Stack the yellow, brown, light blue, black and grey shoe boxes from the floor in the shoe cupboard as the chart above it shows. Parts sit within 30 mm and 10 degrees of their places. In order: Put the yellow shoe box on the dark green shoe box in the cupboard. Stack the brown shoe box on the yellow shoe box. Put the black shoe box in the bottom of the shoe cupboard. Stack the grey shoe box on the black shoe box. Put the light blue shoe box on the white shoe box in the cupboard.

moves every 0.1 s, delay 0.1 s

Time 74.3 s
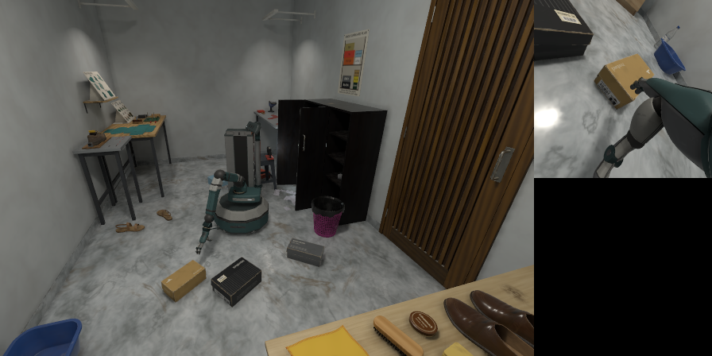C524 R378821640502600505459505409096t515464606i521630607m504630608e404695709

R500484500
R500492500
R500495500
hold
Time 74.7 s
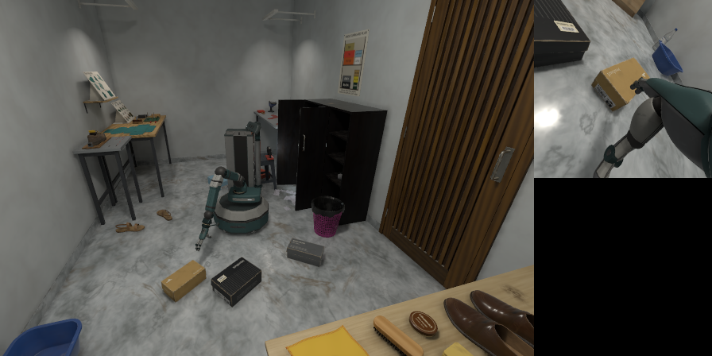C524 R378815640502600505459505409096t515464606i521630607m504630608e406690713

hold
hold
B501500504
B503500515
B506500531
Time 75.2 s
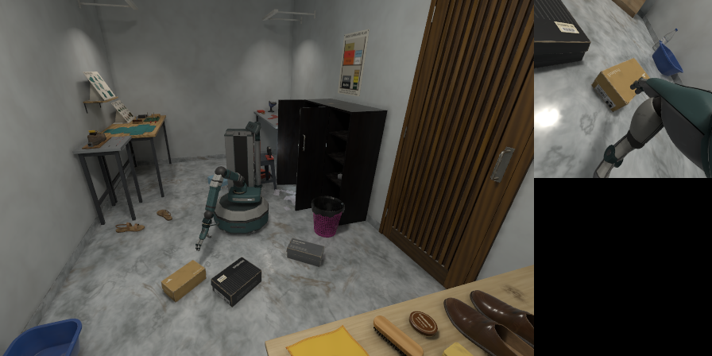C524 R378815640502600505460506409096t515464606i521630607m504630608e406689713

R501500500 B509500547
B511501561
R501500500 B513501570
B514501574
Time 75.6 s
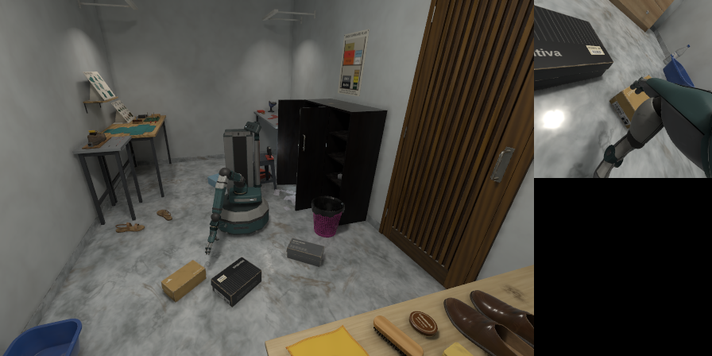C524 R401815629502600505473506404096t515464606i521630607m504630608e416689707

B514501575
B513501572
B512501563
B510501551
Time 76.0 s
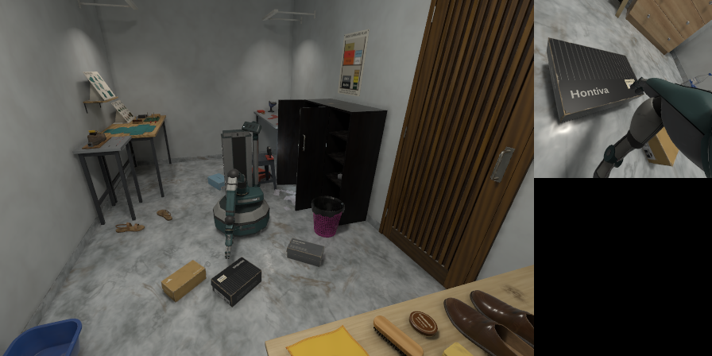C524 R435815620501600506493506400096t515464606i521630607m504630608e434689699

B508500536
R500500499 B504500518
R499500499
R499499500
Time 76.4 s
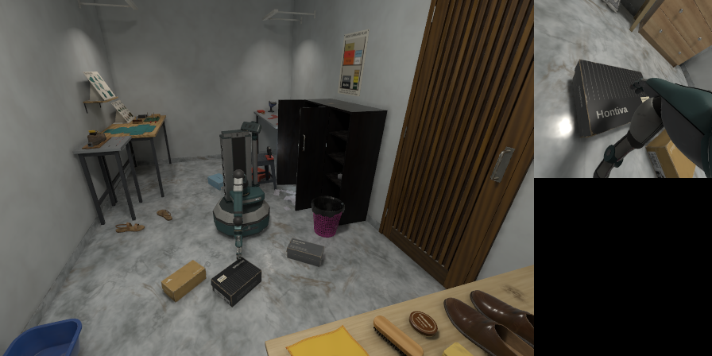C524 R450815618500600506502506400096t515464606i521630607m504630608e444689696

hold
R500500500
hold
hold
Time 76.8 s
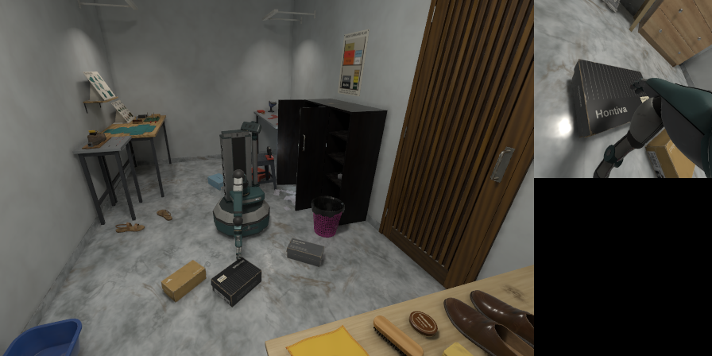C524 R449815618500600506502506400096t515464606i521630607m504630608e444689696

hold
hold
Rt509505505i500502499m500501500
Rt540530511i502506496m500505501
Rt562563503i504510493m500510501
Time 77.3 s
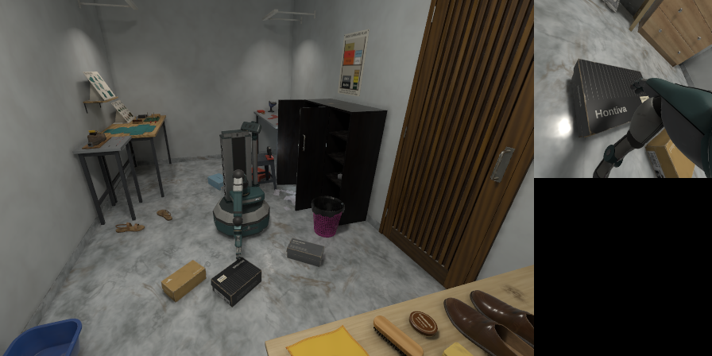C524 R449815618500600506501506400096t517465607i522630607m504631608e444689696

Rt556591481i504508494m500520494
Rt516600462i503507494
Rt479580464i502504496m501509496
Rt474545479m501502499
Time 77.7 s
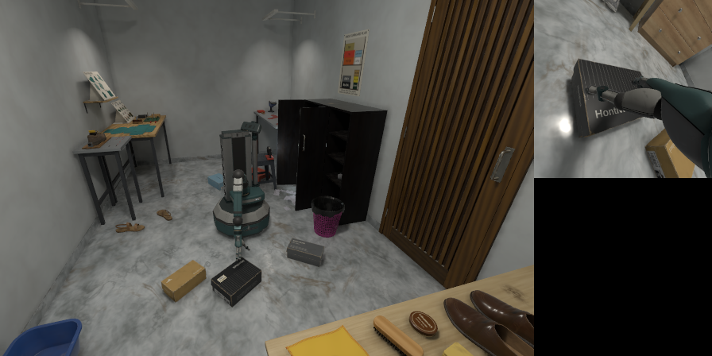C524 R449815618500600506501506400074t587557595i526641600m504651603e444689696

Rt482518493
R499500500t490505500
R485503500500503500500t493503500
R464506500499507500500
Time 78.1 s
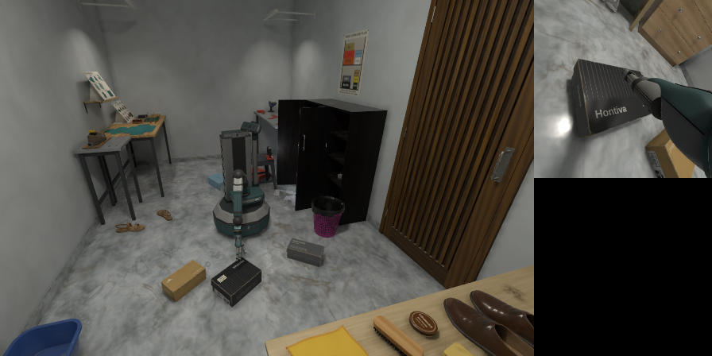C524 R449815618500600506501506400031t560602575i527643597m505653602e444689696

R452508501499509500500
R448508502499510500500
R447509504499510500500
R447509507499510500500
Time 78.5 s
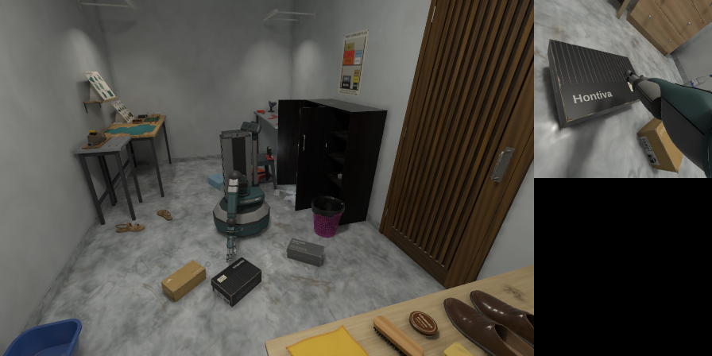C524 R431818618501600504489504401029t555604574i527643597m505653602e435691695

R448508509499510501500
R448508510499509501500
R448509512499510501500
R448509514499510500500
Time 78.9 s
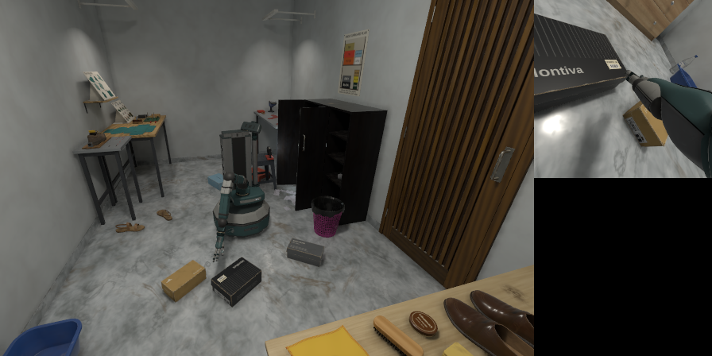C524 R409821622501600503474503403029t555604574i527643597m505653602e425694695

R453508515500509501500
R460507515500507501500
R471505512499506501500
R480503508499504500500
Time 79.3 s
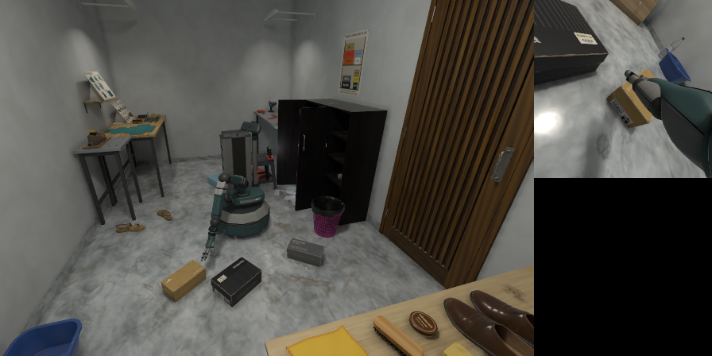C524 R390825627501600502462502408029t555604574i527643597m505653602e415697697

R488501504500502500500
R494500502
R497500501
hold
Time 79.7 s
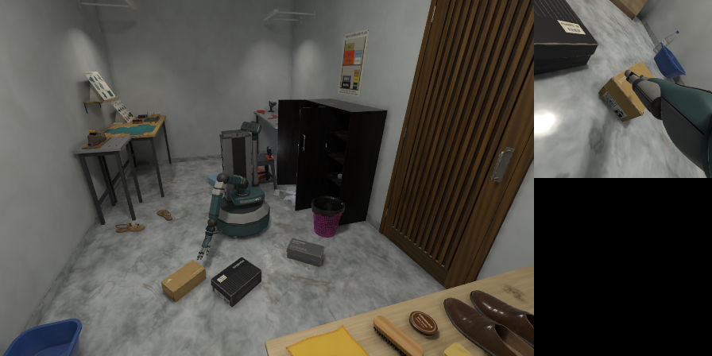C524 R384826630501600501458502409029t555604574i527643597m505653602e412697698

R499500500500500500500
hold
hold
R499510499499500501500
R498521498498500501500
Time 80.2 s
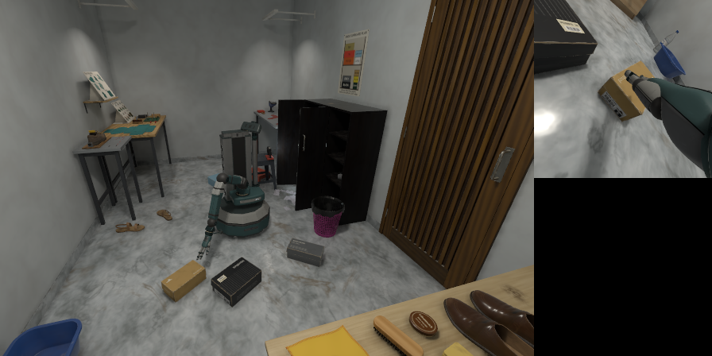C524 R384826630501600502458502409029t555604574i527643597m505653602e412697698

R498526498498500501500
R498524498498500501500
R498522498
R500519500
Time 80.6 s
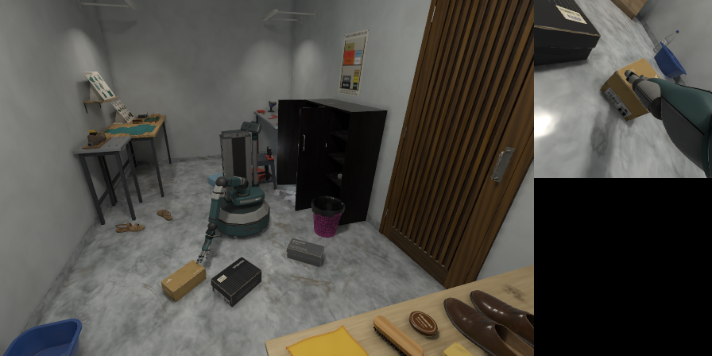C524 R383836629499600499458499409029t555604574i527643597m505653602e410706695

R501517502
R503517504
R505517506500500500500m500498502
R506516507499500500500m499495507
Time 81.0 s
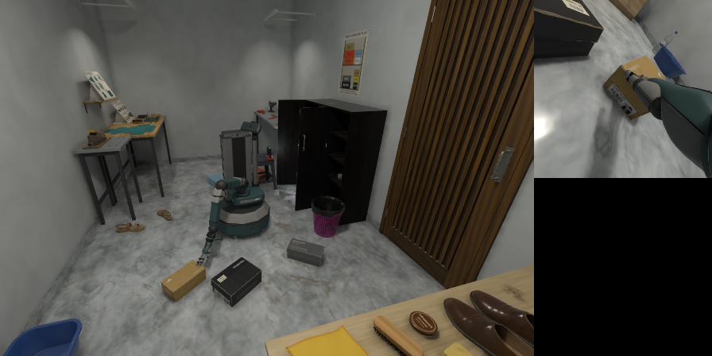C524 R383842629498600496458495409033t555604574i527645595m505658596e409711693

R506515507499500500500i500497503m500493510
R506514508499500501500i500495506m500491512
R507513509497499501500i500498503m500488516
R508514511496499502500m501489514
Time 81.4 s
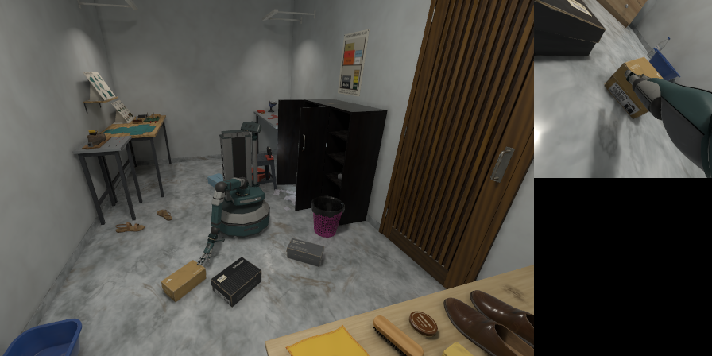C524 R384845630494599488458486410035t555604574i527646593m504662590e408714691

R509515512494499503500i500497505m501488515
R509516512492500503500i499496505m501488516
R509517512491500504500m501488515
R509518512491499504500m501486517
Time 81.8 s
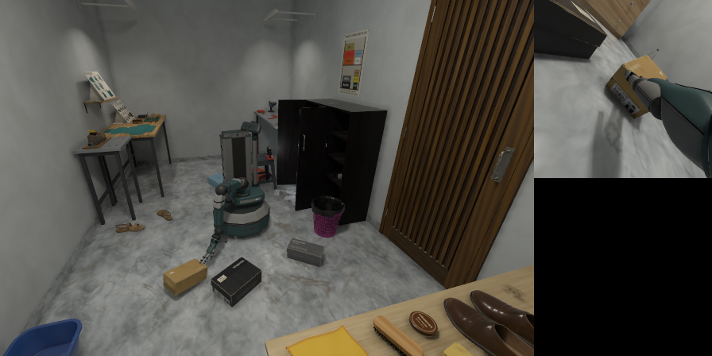C524 R387849633488596474460471413033t555604574i527643597m504660592e408721690

R509518511491499504500m500484518
R508519509492499503500i500501498m500484518
R508521509493500503500m500484517
R507523508494500502500i501502498m500483517
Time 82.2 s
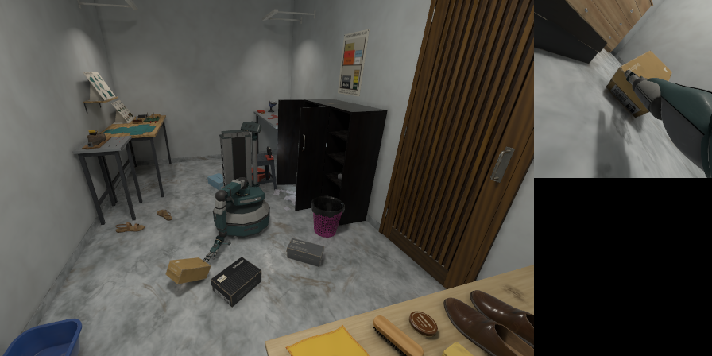C524 R389855637481589458464454419031t555604574i526642599m505657598e408733688

R506524506495500502500m499483517
R504524504497500501500m498483517
R503521502501500499500m498485514
R502513502505500497500m499498501
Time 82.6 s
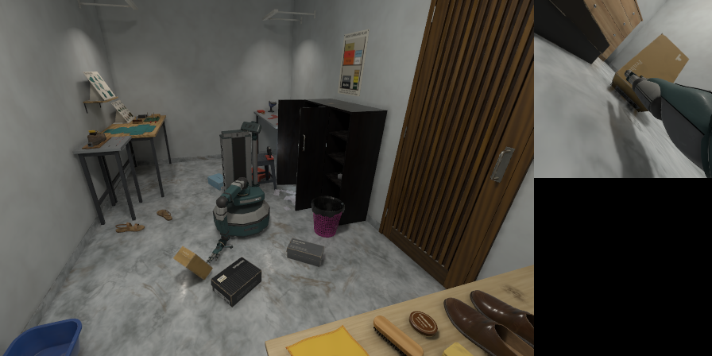C524 R392863639477583449467444424025t555604574i527644597m505643613e409748688

R502507503510500495500m500503497
R503500506513500494500m500510492
R508487512513499495500m500509493
R512476519511499495500m500505495
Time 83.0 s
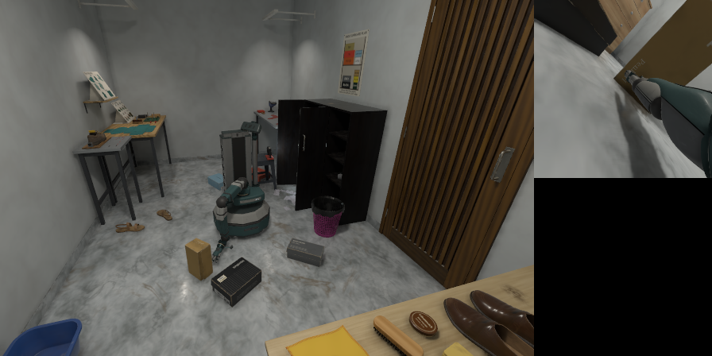C524 R393867642483590461464457417026t555604574i527644597m504646610e409741687

R512467519510499496500m500504495
R511461516509499496500m500505495
R507454511508500496500m500504495
R504449507507500497500
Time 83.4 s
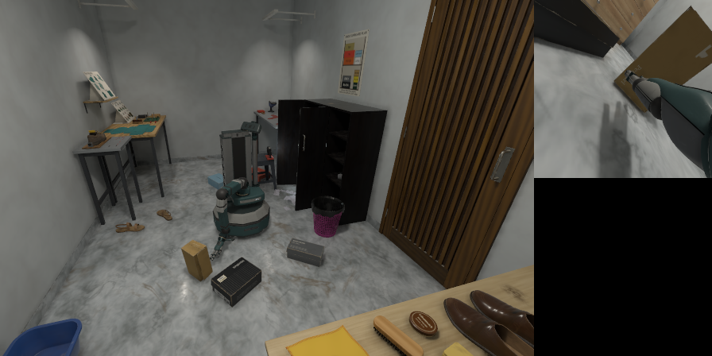C524 R398854649488595472463470412029t555604574i527644597m504652604e410724688

R502447504507500497500
R502447502507500497500
R501447502506500498500
R501447502506500498500
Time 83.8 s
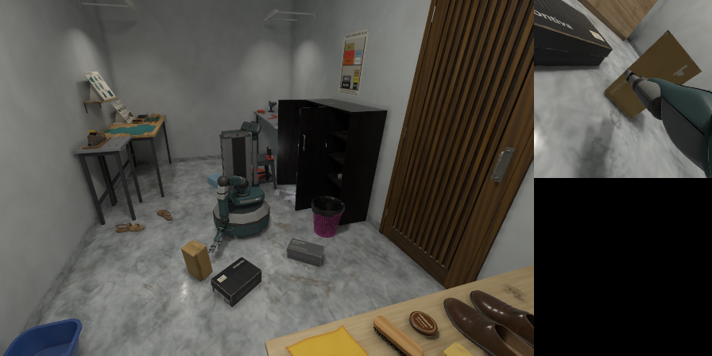C524 R400829652493598483462481409029t555604574i527644597m504653602e415692700

R500446501506500497500
R500446500506500497500
R497448495506500498500
R494450489505500498500
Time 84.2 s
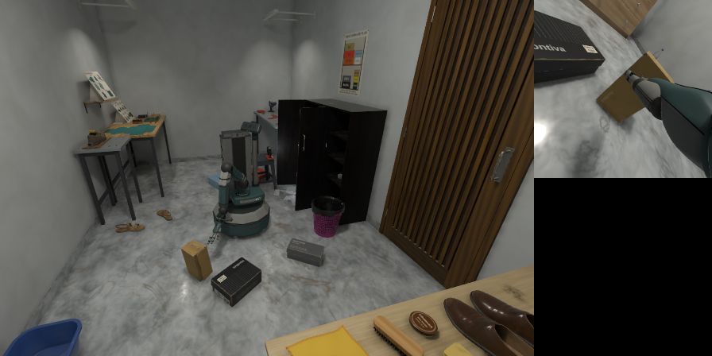C524 R400806653496600491462490408029t555604574i527644597m504653602e422673716

R488454480504501498500
R483460472503501499500
R479470464502501499500
R475478459
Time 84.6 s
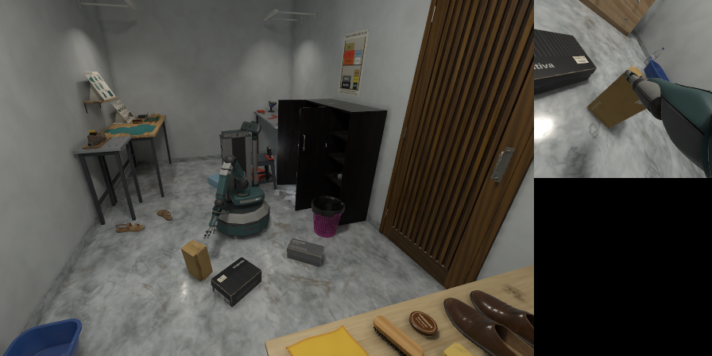C524 R395790645498600496461496408030t555604574i527644597m504653602e425667723

R473486458500502500500
R472490458
R471491457498501501500
R471492458498502501500
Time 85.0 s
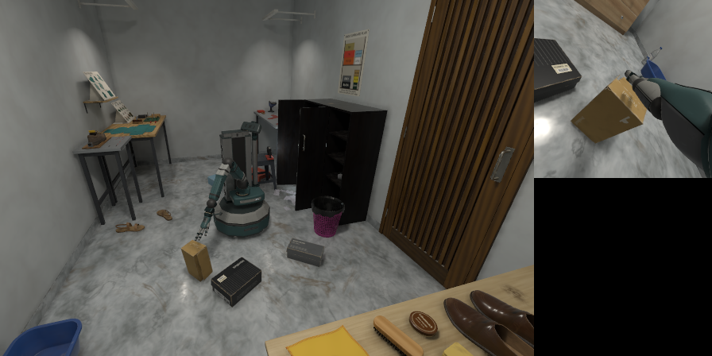C524 R384782627499600498459497409030t555604574i527644597m504653602e421673717

R474493463
R478494469498501501500
R484496478
R490498487
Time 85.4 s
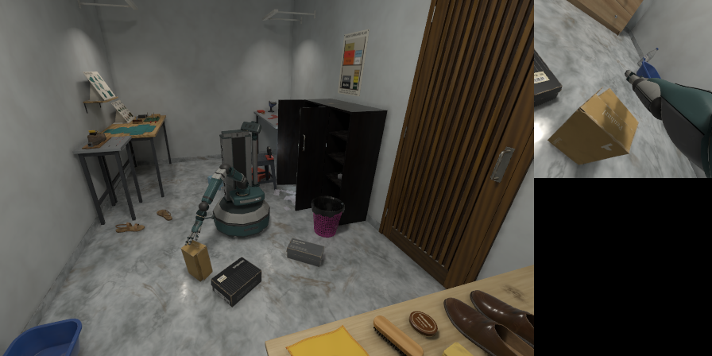C524 R373779611498600496457496410030t555604574i527644597m504653602e416682709

R494499493
R497499497
hold
R500500500
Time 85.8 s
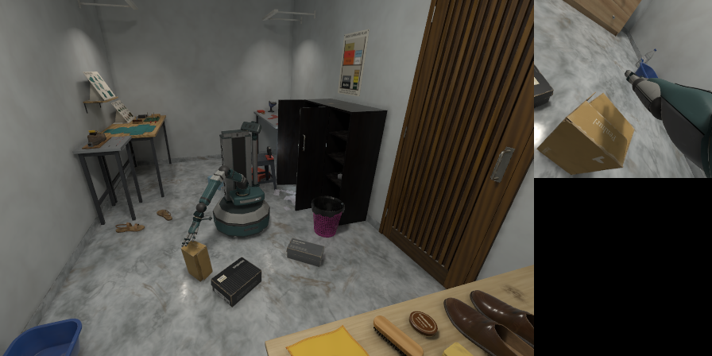C524 R370778607497600495457495410030t555604574i527644597m504653602e414685707

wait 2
Rt505498500i499499500
Rt524479509i498496503m500497502
Rt530446526i496492507m500494504
Rt508415538i495489508m500483506
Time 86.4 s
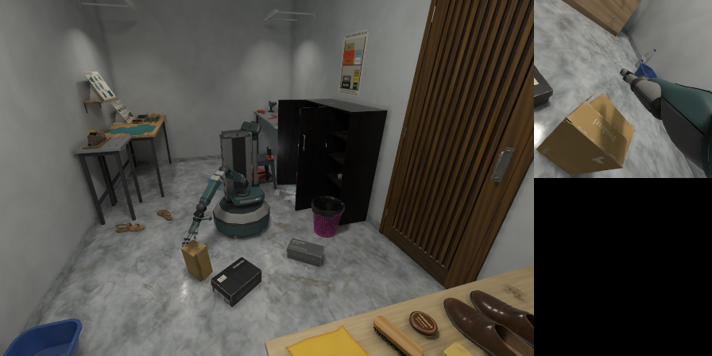C524 R370778607497600495457494410038t570593579i526641599m504651603e414685707

Rt465399532i496491507m500483504
Rt435412509i498495503m500489501
Rt445448495m500494499
Rt471473488
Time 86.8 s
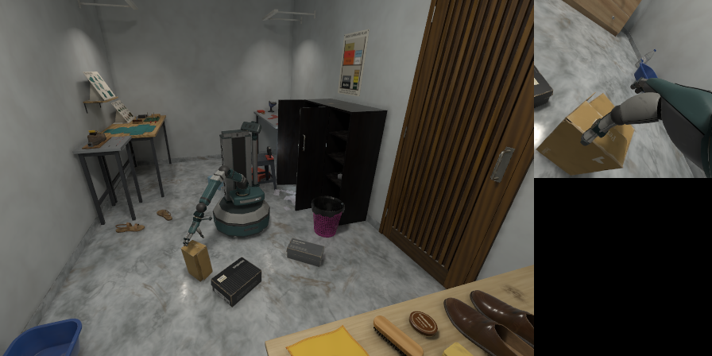C524 R370778607497600495457494410096t535480616i521630607m504633608e414685707

Rt489489493
Rt496495495
Rt497499497
R499502499501500499500t497500499
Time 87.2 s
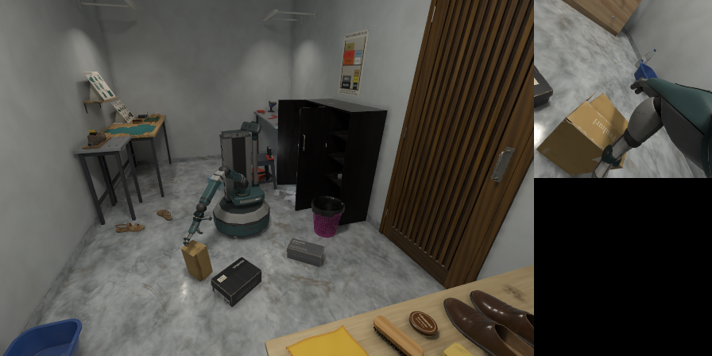C524 R370778607497600495457494410096t516464607i521630607m504630608e414685707

R496510498505500498500t500500499
R493518497508499497500
R492521496509499497500
R492521497508499497500t500503503i500498502m500499502
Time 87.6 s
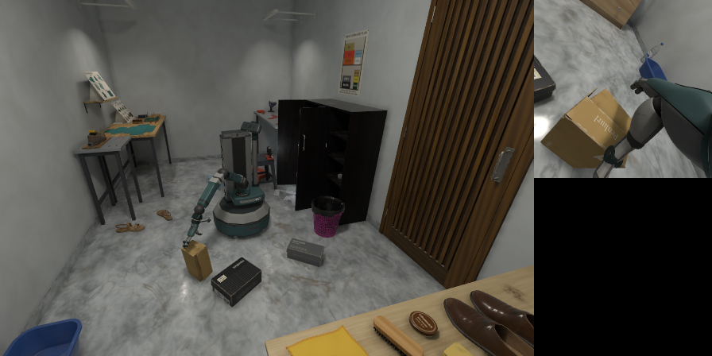C524 R368784606500600504457503410096t515464606i521630607m504630608e412689704

R495521499505499498500t500507505i500494504m500497502
R499520501t500503504i500494505m500495504
R501519502t500503503i500495504m500495504
R501517501t500501502i500497503m500496504
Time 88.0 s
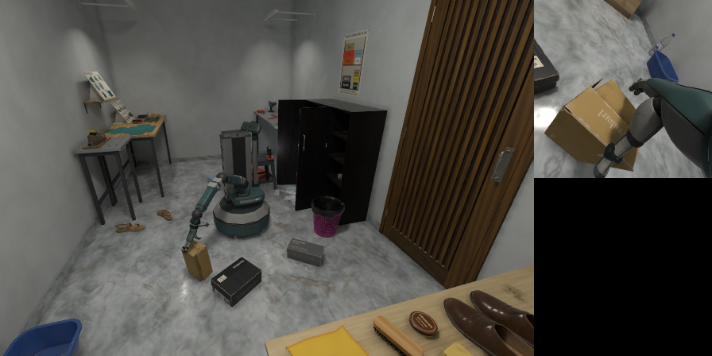C524 R367793606503599510458510410096t515468611i521625611m504626611e410697699

R501510501t500503502m500497503
Rt500504502i500496502m500499500
Rt500514507i500489505m500494502
R500500500500500500500t500504503i500493505m500492506
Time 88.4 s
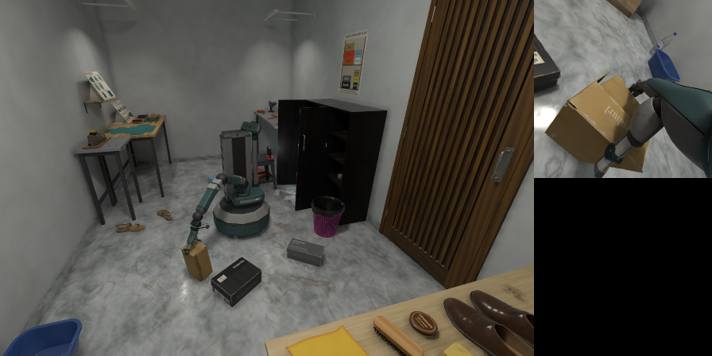C524 R367796607502599510458510410096t515472613i521620614m504623614e409699698

Rt500506504i500492506m500490508
Rt500496499i500504499m500491507
Rt500491495i500506496m500489506
Rm500488504
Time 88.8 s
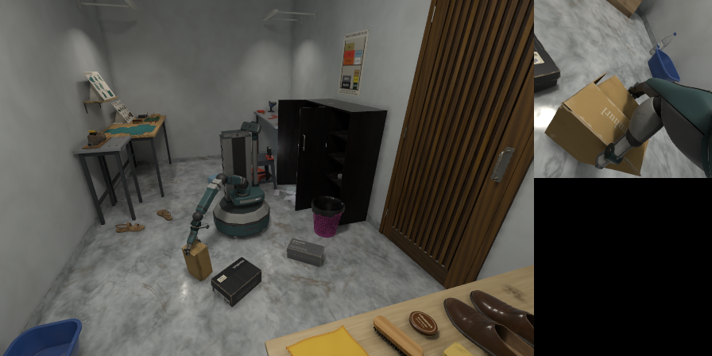C524 R367796607502599510458510410096t515477617i521616618m504611623e409699698

Rm500494501
Rt500516507i500488505
Rt501531511i500478508m500495500
Rt500501501i500491506m500488500
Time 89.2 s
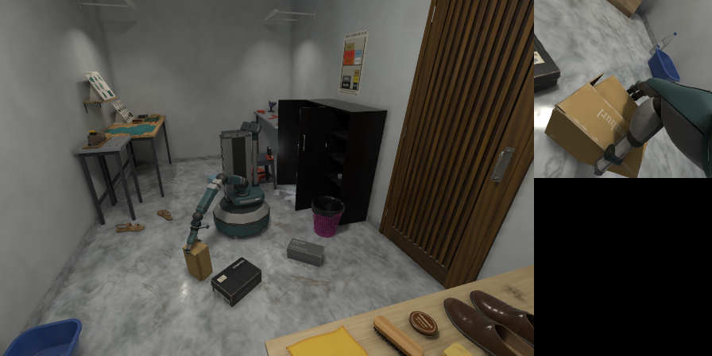C524 R367796607502599510458510410096t515477616i521613618m504604625e409699698

Rt501489494i500498504m500498501
Rt501504501i500504498m500496501
Rt501526508i500489501m500490500
Rt501538509i499482502m500485499
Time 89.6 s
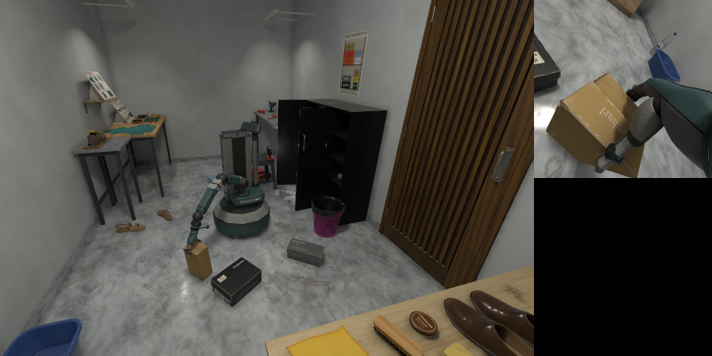C524 R367796607502599510458510410096t515478617i521606623m504600626e409699698

Rt502534508i499484503m500482499
Rt501533506i499482503m500479499
Rt501531505i500481503m500478499
Rt502532504i500480503m500477499
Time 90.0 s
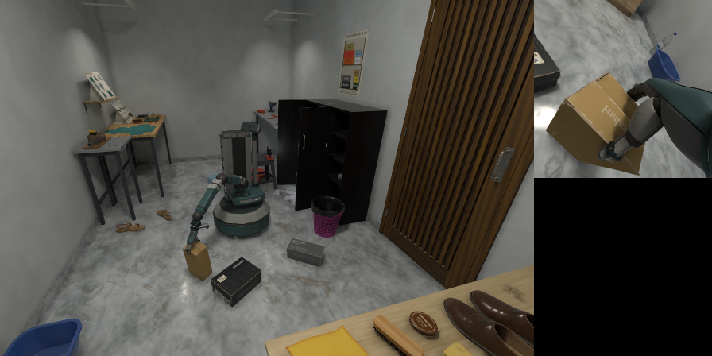C524 R367796607503599510458510410096t515487621i520603623m504600625e409699698

Ri500480503
hold
R499501500t499531503
hold
hold
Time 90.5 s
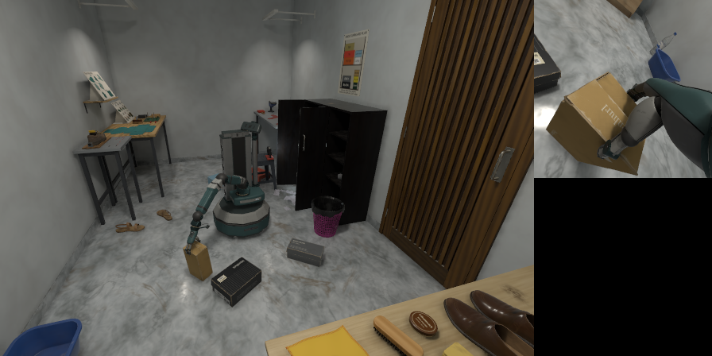C524 R367796607503599510458510410096t516488622i520604623m504601625e409699698

R499496500t498530502i500478503
R499488501
R501473503501500499500
R505461505502501498500
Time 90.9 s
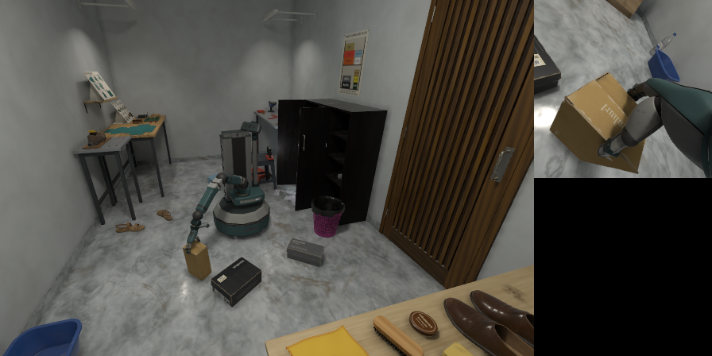C524 R368793607503599510458511410096t516490623i520606622m503603625e410698699

R512456505503502496500t496527502m501474499
R519457505503504495500
R527460505503506493500
R535462505504508492500t496527502i500475504m501473499
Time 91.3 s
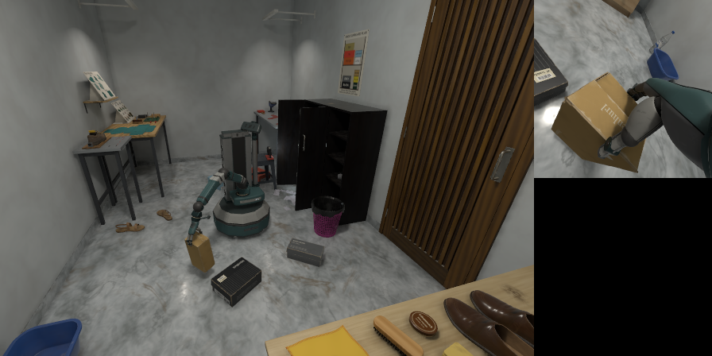C524 R376773610511598514454518413096t515488623i521606622m504604625e415686705

R539465505504509491500
R542467506504510491500
R544470507504511491500
R545471508505512491500t496526502i500474504
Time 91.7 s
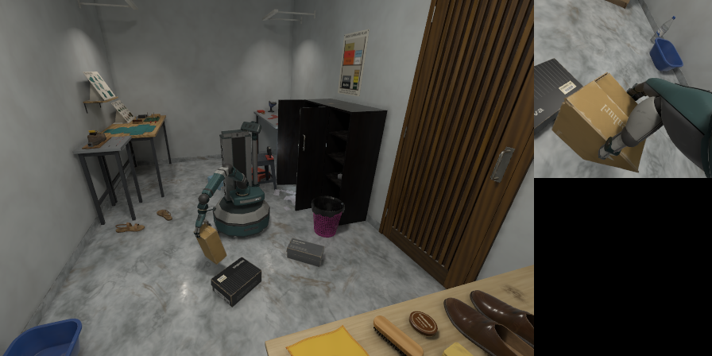C524 R391761612524596517446527420096t515488623i521606622m504604625e420680708

R545472510505513491500
R545474512504514492500
R544477513504516492500
R542480513504517492500t498525502i499474504m501472499
